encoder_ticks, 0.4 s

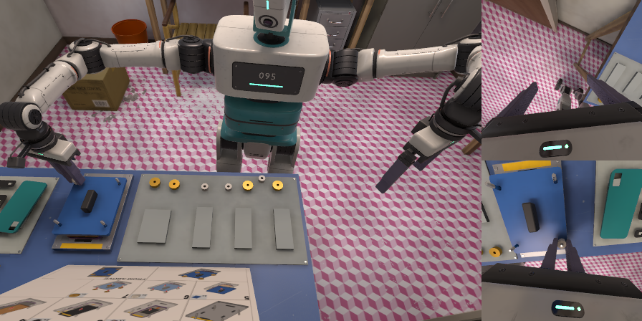R joints 99 80 -92 84 91 -97 12, 421 -545 65, 0 0 -100, -15 -99 0, 20. L joints 146 62 -124 101 -63 102 -110, 399 354 216, 0 0 -100, 58 -81 0, 128. Torso joints 387. Base. Camera 797 -23 743, -60 -4 -80, -10 99 3
3172,2960,1000,3000,3081,948,2188,20,3710,2749,632,3203,1332,3207,800,128,387,0,0,2048

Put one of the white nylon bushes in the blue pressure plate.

3175,2962,969,3003,3084,975,2188,17,3708,2750,631,3205,1330,3203,801,128,389,0,0,2048
